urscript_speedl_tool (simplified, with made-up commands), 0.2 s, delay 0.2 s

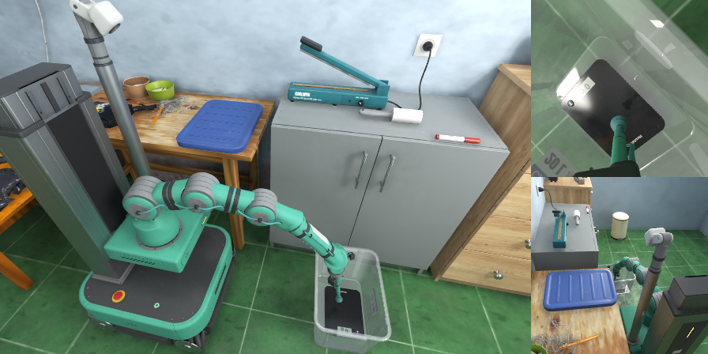R 329 1230 578, 20 98 -9, -69 20 70, 40. Camera 1321, 0 65 76, 100 0 0

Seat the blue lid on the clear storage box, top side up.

speedl(in_tool([0.009, 0.030, -0.184, 0.02, -0.06, -0.20]), a=5)
rq_move(0)
